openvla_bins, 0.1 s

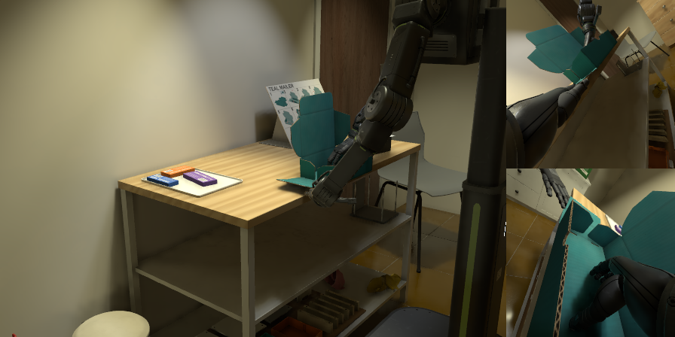R 334 3 1898, -1 96 27, -95 8 -31, 75, tips 13 -4 104, 18 83 105, 3 83 105, -11 84 102, -23 83 88. L 217 140 1625, 0 77 63, 3 63 -77, 24, tips 47 -87 62, 22 -120 82, 4 -128 86, -14 -121 82, -33 -102 73. Base. Camera 1339, -1 -96 -27

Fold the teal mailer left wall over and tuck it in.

128 128 128 128 128 128 254 128 127 128 128 128 128 128 128 128 128 128 128 128 128 128 124 117 128 126 137 129 77 128 128 128 128 128 128 128 128 128 128 128 128 128 128 128 128 128 128
